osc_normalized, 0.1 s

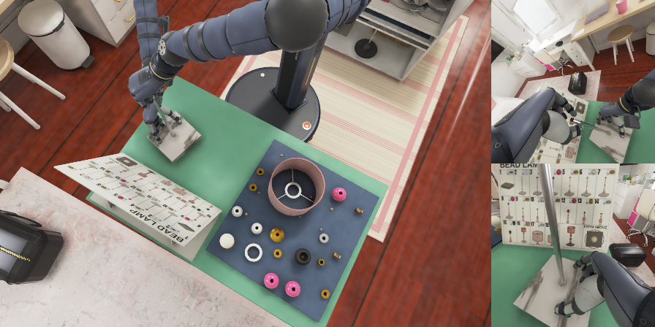R 553 33 42, -13 57 -81, 97 23 1, 55, tips 20 -1 125, 17 95 126, 6 43 73, -10 41 64, -21 39 58. L 546 52 306, 0 0 -100, -91 42 0, 8, tips 15 -31 124, 15 -63 126, 6 -43 74, -10 -41 66, -22 -40 59. Base. Camera 602 554 1081, -18 -24 -95, -80 60 0

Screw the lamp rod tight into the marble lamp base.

[0.000, 0.000, 0.000, 0.000, 0.000, 0.000, -0.18, 0.000, 0.000, 0.000, 0.000, 0.000, 0.000, 0.000, 0.000, 0.000, 0.000, 0.000, 0.000, 0.000, 0.000, 0.000, -0.004, -0.001, 0.000, 0.001, 0.001, 0.299, 0.84, 0.000, 0.000, 0.000, 0.000, 0.000, 0.000, 0.000, 0.000, 0.000, 0.000, 0.000, 0.000, 0.000, 0.000, 0.000, 0.000, 0.000, 0.000]
